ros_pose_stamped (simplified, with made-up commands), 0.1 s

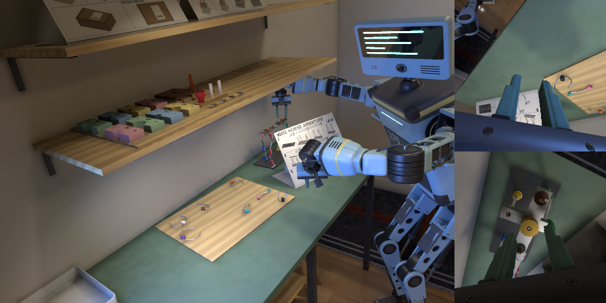R 470 -681 238, 2 2 -100, -99 12 -2, 36. L 513 112 210, -12 -44 -89, 97 -24 -1, 25. Base. Camera 839 1295 916, -1 -92 -40, -99 6 -12
right_pose: {position: {x: 0.4697, y: -0.6805, z: 0.2383}, orientation: {x: -0.663, y: 0.749, z: 0.003, w: 0.015}}
right_gripper: {position: 0.0364}
left_pose: {position: {x: 0.5129, y: 0.1125, z: 0.2102}, orientation: {x: 0.764, y: 0.600, z: -0.190, w: 0.141}}
left_gripper: {position: 0.0250}
base: {forward: 0.0000, left: 0.0000, turn_left: 0.000}

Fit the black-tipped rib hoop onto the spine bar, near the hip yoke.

right_pose: {position: {x: 0.4742, y: -0.6599, z: 0.2385}, orientation: {x: -0.681, y: 0.729, z: 0.018, w: 0.068}}
left_pose: {position: {x: 0.5247, y: 0.0928, z: 0.1854}, orientation: {x: 0.802, y: 0.570, z: -0.144, w: 0.106}}
left_gripper: {position: 0.0255}
base: {forward: 0.0001, left: 0.0001, turn_left: 0.000}
